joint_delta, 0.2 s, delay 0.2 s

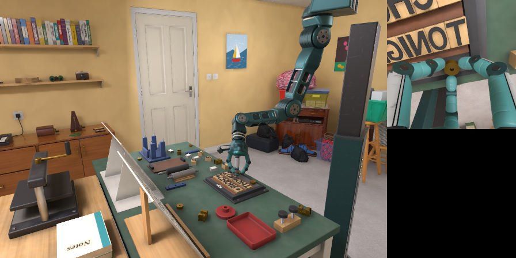R joints -53 12 75 37 -71 111, 274 356 33, 0 0 -100, 42 -91 0, 27, tips 0 -20 150, 19 11 151, -21 12 151. Torso joints 840. Base. Camera -231 1276 526, 62 -74 -26, -77 -64 -3

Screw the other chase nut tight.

R499500507498495505502t500496501i500500500m500500500 B500500500
